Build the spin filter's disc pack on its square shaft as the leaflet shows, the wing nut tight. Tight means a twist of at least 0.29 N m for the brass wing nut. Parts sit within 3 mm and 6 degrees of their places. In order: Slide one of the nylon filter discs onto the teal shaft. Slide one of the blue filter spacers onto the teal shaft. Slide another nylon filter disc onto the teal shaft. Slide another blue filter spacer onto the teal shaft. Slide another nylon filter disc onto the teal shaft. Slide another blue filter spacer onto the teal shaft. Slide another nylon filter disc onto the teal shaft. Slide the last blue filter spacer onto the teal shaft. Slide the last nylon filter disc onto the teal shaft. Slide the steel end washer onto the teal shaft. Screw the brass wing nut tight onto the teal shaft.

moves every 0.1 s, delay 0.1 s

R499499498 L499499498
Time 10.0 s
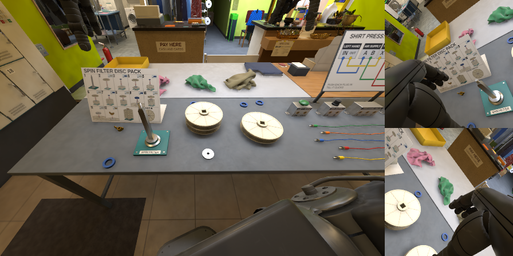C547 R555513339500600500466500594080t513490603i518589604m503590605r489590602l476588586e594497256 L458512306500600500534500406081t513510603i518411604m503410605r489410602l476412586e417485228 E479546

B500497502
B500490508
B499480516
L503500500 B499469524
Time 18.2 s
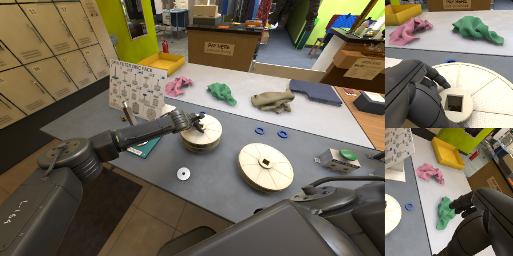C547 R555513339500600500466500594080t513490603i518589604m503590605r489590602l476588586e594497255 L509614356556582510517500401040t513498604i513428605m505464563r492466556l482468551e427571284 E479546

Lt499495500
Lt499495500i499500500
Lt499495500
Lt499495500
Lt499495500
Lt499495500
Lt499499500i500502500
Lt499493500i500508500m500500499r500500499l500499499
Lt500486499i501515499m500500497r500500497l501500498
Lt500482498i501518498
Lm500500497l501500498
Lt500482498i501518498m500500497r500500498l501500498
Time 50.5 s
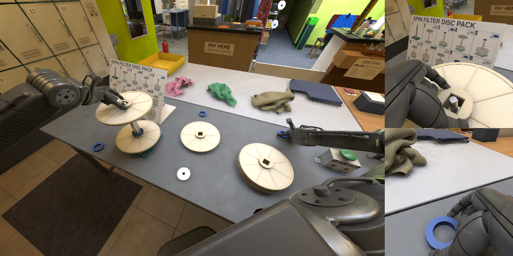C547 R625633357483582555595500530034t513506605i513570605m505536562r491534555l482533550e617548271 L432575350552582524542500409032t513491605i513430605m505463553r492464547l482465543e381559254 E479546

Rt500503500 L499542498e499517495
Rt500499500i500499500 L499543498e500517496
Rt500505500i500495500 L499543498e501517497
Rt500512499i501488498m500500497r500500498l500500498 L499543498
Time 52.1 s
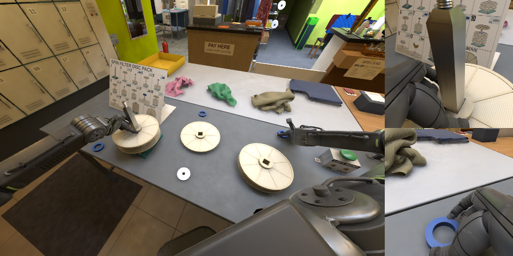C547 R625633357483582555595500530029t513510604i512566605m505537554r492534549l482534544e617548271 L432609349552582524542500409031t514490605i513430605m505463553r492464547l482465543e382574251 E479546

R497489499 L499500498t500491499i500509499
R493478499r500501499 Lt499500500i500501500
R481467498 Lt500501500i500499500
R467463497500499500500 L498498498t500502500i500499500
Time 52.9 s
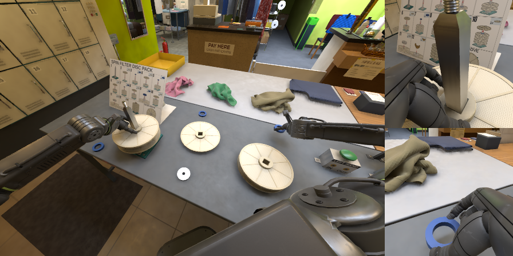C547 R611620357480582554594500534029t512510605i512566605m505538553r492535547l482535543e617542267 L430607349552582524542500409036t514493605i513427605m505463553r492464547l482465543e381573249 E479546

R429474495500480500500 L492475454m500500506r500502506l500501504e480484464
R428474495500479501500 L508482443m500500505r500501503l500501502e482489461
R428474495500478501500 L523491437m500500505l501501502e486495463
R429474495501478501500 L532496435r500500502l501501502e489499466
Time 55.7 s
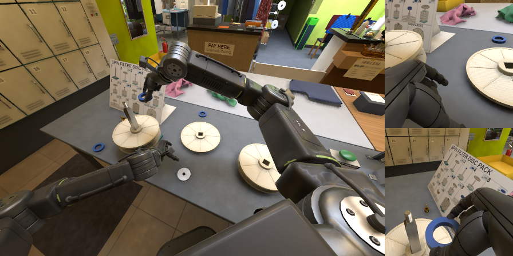C547 R452567351447582479464500593029t512510605i512566605m505538553r492535547l482535543e553559323 L478619323552582524542500409050t513503605i513418605m505463562r492466555l482467550e396589259 E479546

R453510497500493501500
R468514498
R483513499
hold
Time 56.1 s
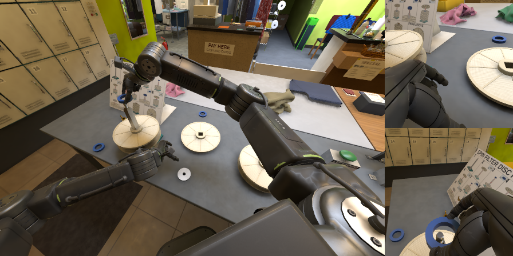C547 R435569350450582473453501588029t512510605i512566605m505538553r492535547l482535543e538559323 L478619323552582524542500409050t513503605i513418605m505463562r492466555l482467550e397589259 E479546

hold
hold
hold
hold
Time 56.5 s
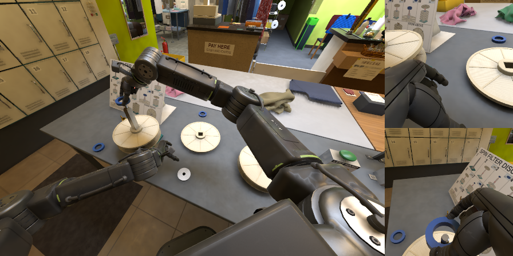C547 R433571350449582473453500588029t512510605i512566605m505538553r492535547l482535543e536560323 L478619323552582524542500409050t513503605i513418605m505463562r492466555l482467550e396589259 E479546

hold
hold
R502500499 L501500500
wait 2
R502499499
hold
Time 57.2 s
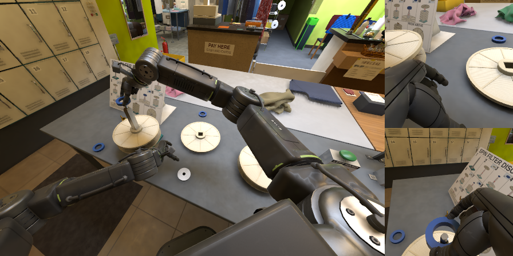C547 R434571351449582473454500589029t512510605i512566605m505538553r492535547l482535543e536560323 L478620323552582524542500409050t513503605i513418605m505463562r492466555l482467550e396589259 E479546

R501499499
hold
R501500499
R501501499
R501508499
R501517499
R501524499
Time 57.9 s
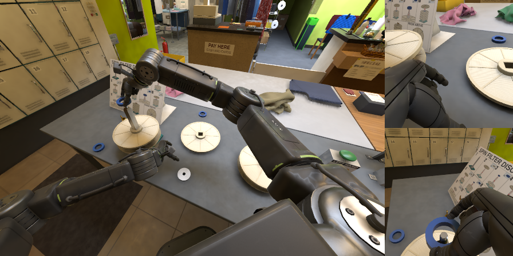C547 R434572351449582473454500589029t512510605i512566605m505538553r492535547l482535543e537561323 L478620323552582524542500409050t513503605i513418605m505463562r492466555l482467550e396589259 E479546

R501525499
R501523499
R501521499
R500524499
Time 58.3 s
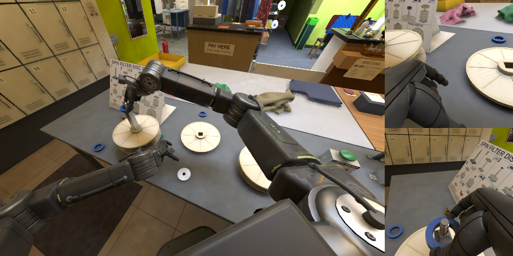C547 R434580351449582473454500589029t512510605i512566605m505538553r492535547l482535543e538565322 L478620323552582524542500409050t513503605i513418605m505463562r492466555l482467550e396589259 E479546

R500530499
R500537499
R501541499
R501542499
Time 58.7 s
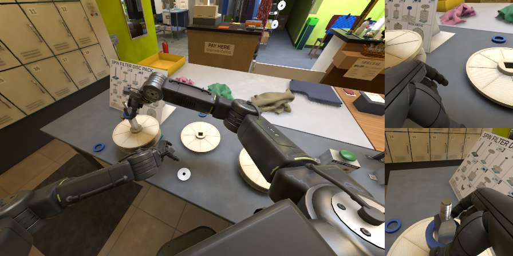C547 R434590351449582473454500589029t512510605i512566605m505538553r492535547l482535543e538570322 L478620323552582524542500409050t513503605i513418605m505463562r492466555l482467550e396589259 E479546

R501540499
R501534499
R501526499
R500518498
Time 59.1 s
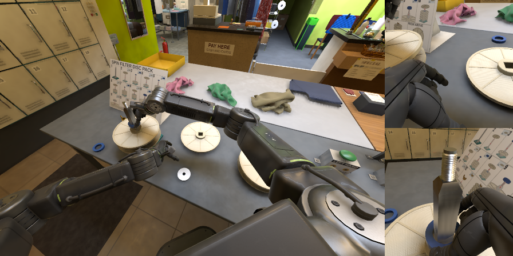C547 R434602351449582473454500589029t512510605i512566605m505538553r492535547l482535543e539577320 L478620323552582524542500409050t513503605i513418605m505463562r492466555l482467550e396589259 E479546

R500511498
R500507498
hold
hold
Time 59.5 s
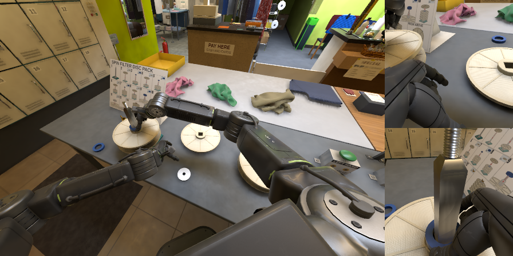C547 R434607351449582473454500589029t512510605i512566605m505538553r492535547l482535543e539580319 L478620323552582524542500409050t513503605i513418605m505463562r492466555l482467550e396589259 E479546

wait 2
R501499500t501513498i501487498r500501499
Rt500505500i500496500r500501500
Rt500499500i500501500r500499500
R502497499t500499500i500501500r500499500
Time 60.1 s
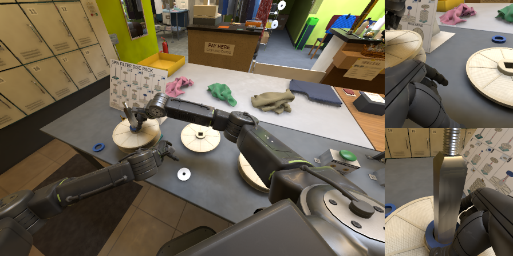C547 R434607351449582473454500589030t512509605i512566605m505538553r492536547l482535543e539580319 L478620323552582524542500409050t513503605i513418605m505463562r492466555l482467550e396589259 E479546

R507492502t500498500i500502500
R515486507t500498500i500502500e512490505 L501499500
R527480515500504500500t500495500i500506500m500500501r500500501l500500501 L505497506
R538478523500508500500t500491500i500511500m500499505r500499503l501498502 L511495513
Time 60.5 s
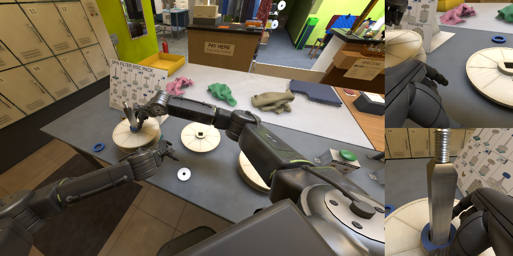C547 R437604352449582474454500589034t512507605i512569605m505538553r492535547l482535543e541579320 L478619323552582524542500409050t513503605i513418605m505463562r492466555l482467550e397589259 E479546

R547481532500513500500t500490500i500512500m500500505r500501504l500499504 L519492522500501500500
R553488538500515500500t500493500m500500505r500499505l500499503 L525489530
R555497543500516500500m500500505 L531486538500502500500
R555505546500517500500r500499504l500500501 L534485544501502500500e537488534
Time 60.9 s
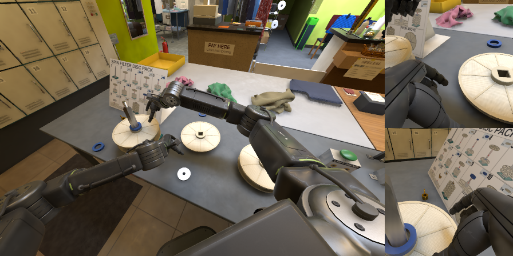C547 R451598362446582481466500594050t512496605i512582605m505537558r492534552l482533547e551575320 L483617331552582523541499409050t513503605i513418605m505463562r492466555l482467550e401588264 E479546

R555509547500517500500r500500502l500500501e528499496 L537485547501503500500e542486534
R554511548500518500500m500500501r500500502l500500501e525498496 L538488547e544486532
R554510548500518499500m500500501l500500501 L535498542501502500500e544492525
R554511547500518499500l500500501 L531509535501502500500e540498518
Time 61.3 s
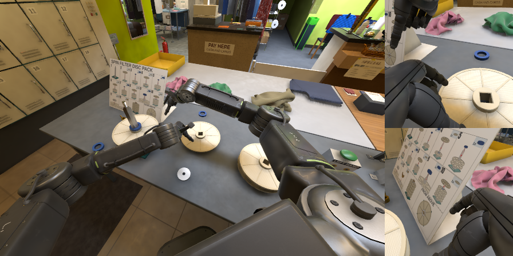C547 R468601377443582491484500599051t512496605i512582605m505537562r492534555l482533548e561575319 L495613345553582521539499408050t513503605i513418605m505463562r492466555l482467550e414584274 E479546

R551510545501517499500l501500502 L523518524e532505510
R547509541501515500500 L515522514e522508504
R539508534501512500500 L508517506
R531506526
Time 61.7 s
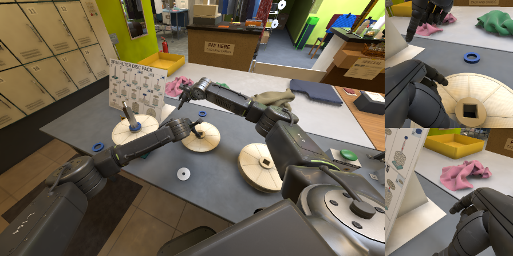C547 R485605392442582501502500600051t512496605i512582605m505537562r492534555l482533549e566574317 L503618353553582521537500407050t513503605i513418605m505463562r492466555l482467550e425584279 E479546

R519504516 L501503499
R510501508500502500500
hold
hold
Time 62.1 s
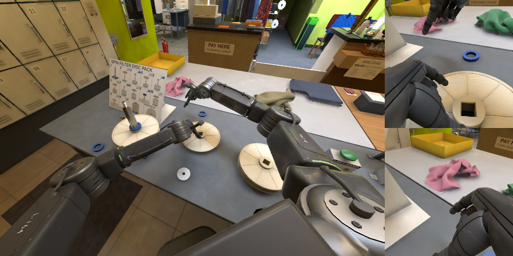C547 R491606397443582504506500600051t512496605i512582605m505537562r492534555l482533550e567574317 L503620353553582521537500407050t513503605i513418605m505463562r492466555l482467550e426586278 E479546

hold
R499499498
hold
hold
L498499498
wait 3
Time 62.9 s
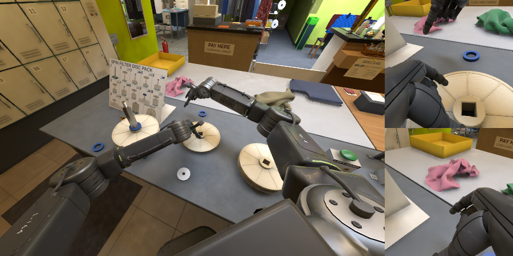C547 R491606398443582504507500600051t512496605i512582605m505537562r492534555l482533550e567574317 L503620353553582521537500407050t513503605i513418605m505463562r492466555l482467550e426586278 E479546

hold
L504504501t500497500i500505500
L509510503
L514516505t500497500
L515520506t500497500i500504500
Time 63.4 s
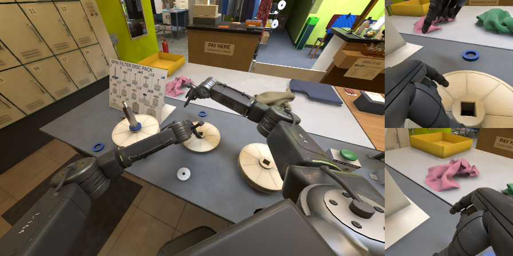C547 R491606398443582504507500600051t512496605i512582605m505537562r492534555l482533550e567574317 L504621354553582521537500407046t513501605i513422606m505463562r492466555l482467550e427586279 E479546

L513520505i500504500
L508517503t500497500i500505500
L504511500i500504500
Lt500498500i500504500
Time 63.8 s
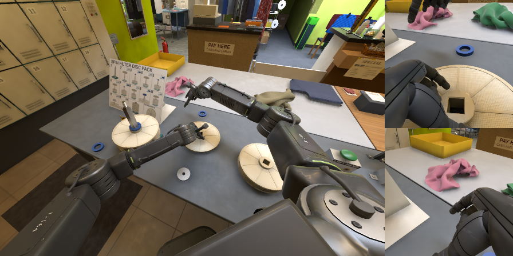C547 R491606398443582504507500600051t512496605i512582605m505537562r492534555l482533550e567574317 L508627356553582521537500407041t513498605i513426605m505463562r492466555l482467550e433589278 E479546

Lt500498500i500505500
Lt500498500
Lt499498500i500499500
Lt499498500i500499500
Lt499497500
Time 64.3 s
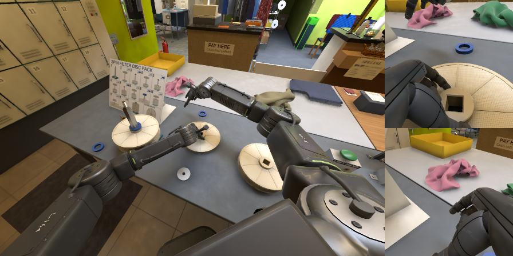C547 R491606398443582504507500600051t512496605i512582605m505537562r492534555l482533550e567574317 L509629356553582521537500407037t513496605i513429605m505463562r492466555l482467550e434590278 E479546

hold
hold
Lt499497500
hold
hold
Lt499497500
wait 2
Lt499500500i500502500
Lt499493500i500509500m500500499r500500499l500500499
Lt500486499i501515499m500500497r500500497l500500498
Lt500483498i501517498l501500498
Lt500483498i501517498m500500497l501500498
Lt500483498m500500497r500500498l501499498
Lr500500498
Lm500500497r499500498l500500498
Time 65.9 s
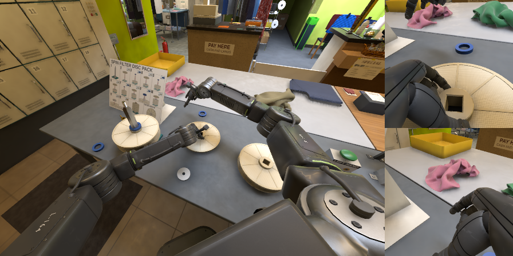C547 R491606398443582504507500600051t512496605i512582605m505537562r492534555l482533550e567574317 L509629356553582522537500407032t514492605i513431605m505463558r492466551l483467547e434590278 E479546

L499495499
L498486498m500500498r500500498l500500498e496489505
L494472496500501499500m500500498r500499498e487481506
L488458492500502499500e477471508
L479449487500503500500e467467505
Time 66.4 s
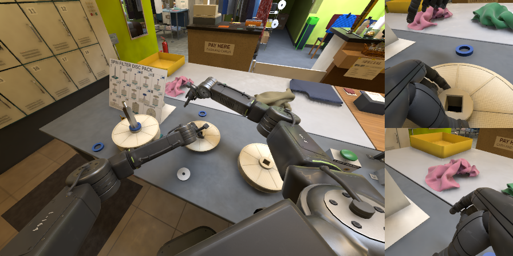C547 R491606398443582504507500600051t512496605i512582605m505537562r492534555l482533550e567574317 L508626355553582521537500407032t513491605i512431605m505463555r492466549l482467544e432587279 E479546

L470444482500505500500i502517498m500499499r500499499l500499499e458467500
L463442478500506500500e451468493
L460442476500507500500e451469489
L458442475500508500500e453469486
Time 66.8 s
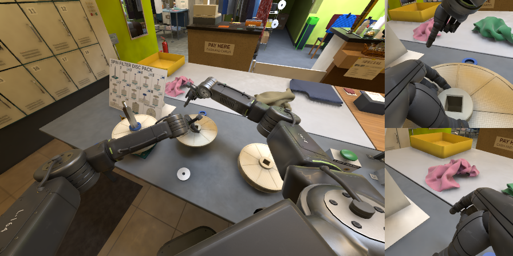C547 R491606398442582504507500600051t512496605i512582605m505537562r492534555l482533550e567574317 L501609351554582519533500406032t512491605i513431605m505462553r492465548l482466543e420577280 E479546

L458442475500508500500e455469483
L458442474499508500500e455469479
L458442474499507500500e458469477
L458441474500508500500e461469475
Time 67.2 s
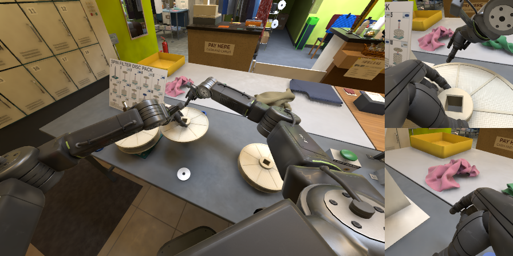C547 R492606398443582504507500600051t512496605i512582605m505537562r492534555l482533550e567574317 L488592344555582515526500403032t512491605i513431606m505462553r492465548l482466543e405568275 E479546

L458441475500508500500
L456443476500508500500t503484498m500500499r499499499l500499499
L453445479500507500500
L448454489500507500500
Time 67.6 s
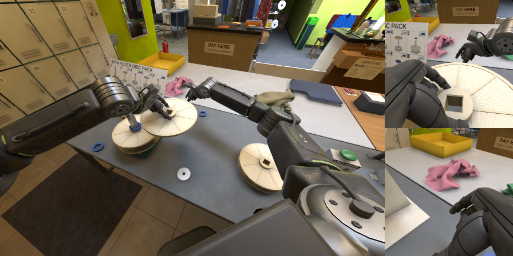C547 R492606398443582504507500600051t512496605i512582605m505537562r492534555l482533550e567574317 L474574337556582511518500402032t512491605i513431606m505462553r492464547l482466543e393559267 E479546

L442467503500507500500
L437482517500508500500
L435494527500508500500
L437501531500507500500
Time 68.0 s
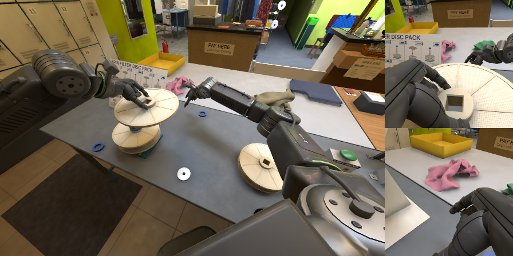C547 R492606398443582504507500600051t512496605i512582605m505537562r492534555l482533550e567574317 L457562336557582506511500401032t514492605i513431606m505462552r491464547l482465542e385555259 E479546

L442504530500505500500
L452503525500504500500
L462503519
L475502513
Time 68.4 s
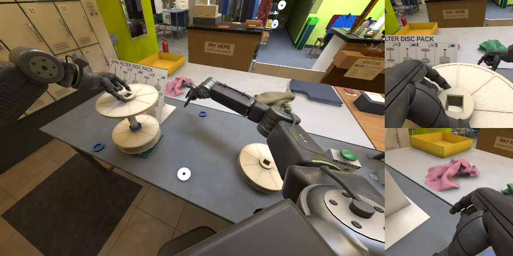C547 R492606398443582504507500600051t512496605i512582605m505537562r492534555l482533550e568574317 L439563346557582501503499400032t514492605i513431606m505462552r491464547l482465542e385557258 E479546

L486501507
hold
hold
hold
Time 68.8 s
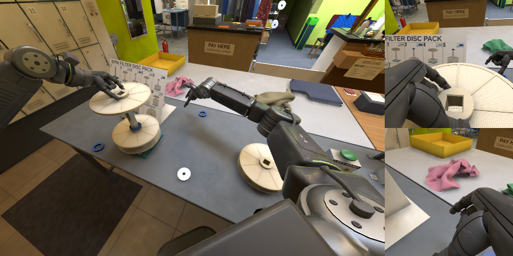C547 R492606398443582504507500600051t512496605i512582605m505537562r492534555l482533550e568574317 L432564350558582501502499400032t514492605i513431606m505462552r491464547l482465542e386557259 E479546

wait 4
L501499498
hold
hold
hold
L500500498
L500503498501499500500e499500499
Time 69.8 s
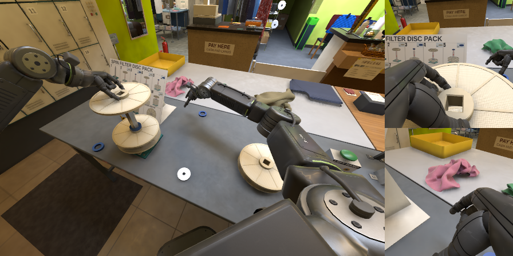C547 R492606398443582504507500600051t512496605i512582605m505537562r492534555l482533550e567574317 L432564350557582501503500400032t514492605i513431606m505462552r491464547l482465542e386557259 E479546

L500512498e498505497
L500521498e497509495
L500525498
L499523499
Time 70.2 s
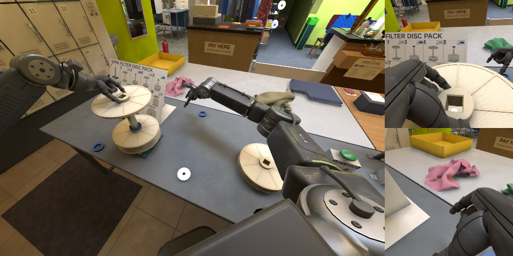C547 R492606398443582504507500600051t512496605i512582605m505537562r492534555l482533550e567574317 L432568350557582502503500400032t514492605i513431606m505462552r491464547l482465542e385558258 E479546

L500521499
L500521499
L500527498
L500534498t500483498
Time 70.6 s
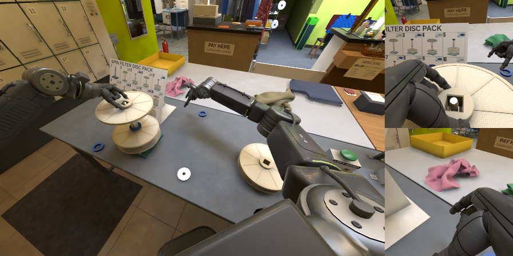C547 R492606398443582504507500600051t512496605i512582605m505537562r492534555l482533550e567574317 L432575350557582502503500400032t514492605i513431606m505462552r491464547l482465542e384562257 E479546

L500540498
L500542499
L500540498
L500535498
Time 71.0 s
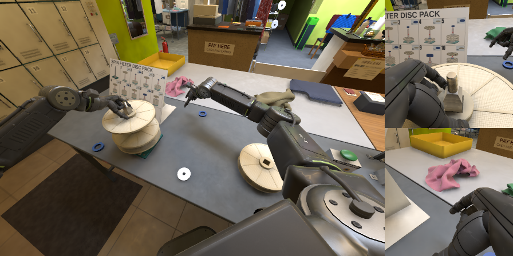C547 R492606398443582504507500600051t512496605i512582605m505537562r492534555l482533550e568574317 L432588350557582502503500400032t513492605i513431606m505462552r491464547l482465542e384568255 E479546

L500527498
L500519499
L501512499e501503500
L501508499
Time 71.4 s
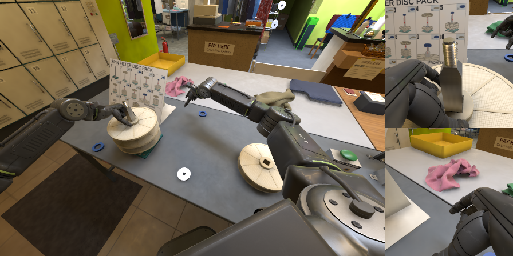C547 R492606398443582504507500600051t512496605i512582605m505537562r492534555l482533550e568574317 L432597350557582502503500400032t513491605i513431606m505462552r491464547l482465542e385573254 E479546

hold
L500502499
hold
hold
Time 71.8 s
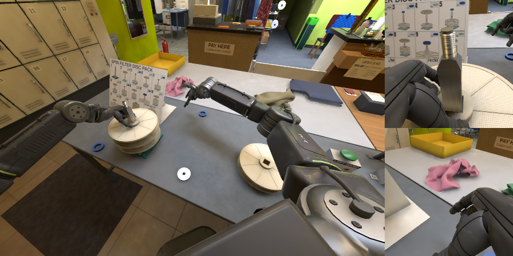C547 R492606398443582504507500600051t512496605i512582605m505537562r492534555l482533550e568574317 L432599350557582502503500400032t513492605i513431606m505462552r491464547l482465542e385573254 E479546

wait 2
R510501500500501500500 Lt501492499i500509499
R521504501500502500500 L500500498t499500500i499500500
R537507503500505500500 L500499498t500501500i500499500
R549510504500508500500 L499498498t500501500i501498500
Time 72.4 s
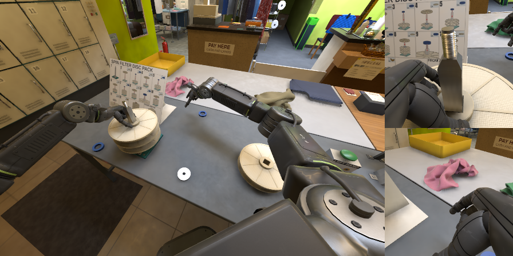C547 R494607398443582504508500600051t512496605i512582605m505537562r492534555l482533550e569575317 L432599350557582502503500400033t513492605i513430605m505462552r491464547l482465542e385573254 E479546

R559513505500511500500 L493493498t500502500i501498500
R564517505500513500500 L485486497t500503500i500498500
R560524506500513500500 L474479493t500508500i500492500m500501504r500501503l500501503
R550532505500513499500 L465475485t499509500i499490500m500502506l500501502
